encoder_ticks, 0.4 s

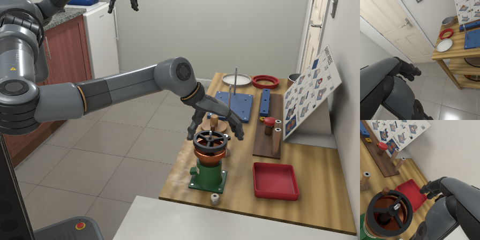R joints -28 76 18 118 52 -56 40, 477 -520 200, 1 -3 -100, 96 -30 2, 96, tips 17 -18 119, 30 111 121, 6 112 122, -18 112 118. L joints 25 64 1 129 60 -98 40, 525 303 376, 0 0 -100, -100 0 0, 96, tips 17 13 122, 29 -106 123, 6 -107 125, -18 -107 121. Torso joints 754. Camera 27 -1182 705, 40 77 -50, 88 -47 -1
1724,2918,2255,3390,2641,1410,2501,96,17,-18,119,30,111,121,6,112,122,-18,112,118,2335,2774,2064,3515,2729,928,2508,96,17,13,122,29,-106,123,6,-107,125,-18,-107,121,754

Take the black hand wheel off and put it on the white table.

1804,2917,2111,3400,2545,1423,2595,96,17,-19,119,29,112,121,6,113,122,-18,113,118,2335,2774,2064,3516,2729,928,2509,96,17,13,122,29,-106,123,6,-107,125,-18,-107,121,754
